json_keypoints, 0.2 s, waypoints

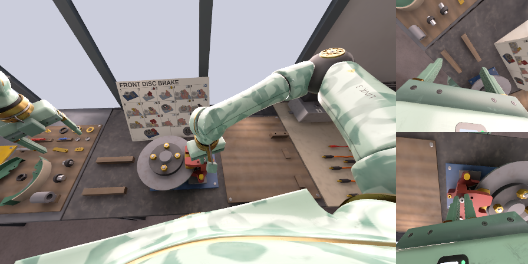R 312 -81 143, -1 1 -100, -14 99 1, 12. L 429 368 246, 0 0 -100, 53 -85 0, 89. Base. Head -12 54. Camera 116 -15 601, 57 -12 -81, -21 -98 0
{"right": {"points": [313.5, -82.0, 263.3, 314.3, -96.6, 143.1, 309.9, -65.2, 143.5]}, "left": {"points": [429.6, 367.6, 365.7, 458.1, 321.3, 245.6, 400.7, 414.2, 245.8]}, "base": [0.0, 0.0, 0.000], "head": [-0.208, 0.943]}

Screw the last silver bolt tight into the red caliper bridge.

{"right": {"points": [314.6, -81.7, 263.0, 309.7, -90.3, 143.0, 317.2, -71.7, 143.0]}, "left": {"points": [430.2, 367.4, 365.5, 458.6, 321.1, 245.4, 401.3, 414.0, 245.6]}}
